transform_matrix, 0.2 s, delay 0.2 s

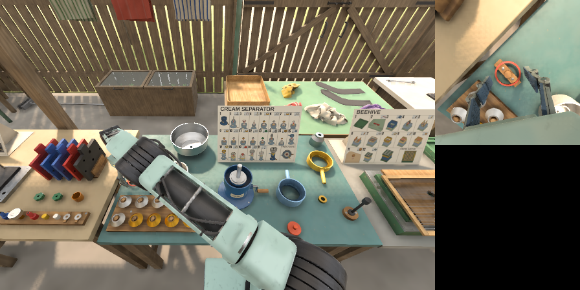R 483 542 35, 5 9 -99, 89 -47 0, 85. Base. Camera 0 135 766, 69 0 -73, 0 -100 0
matrix: 0.463 0.885 0.048 0.483 0.880 -0.465 0.092 0.542 0.104 0.000 -0.995 0.035; gripper: 0.085
base: 0.000 0.000 0.000

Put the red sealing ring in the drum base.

matrix: 0.463 0.885 0.049 0.483 0.880 -0.465 0.093 0.541 0.105 0.000 -0.994 0.019; gripper: 0.088
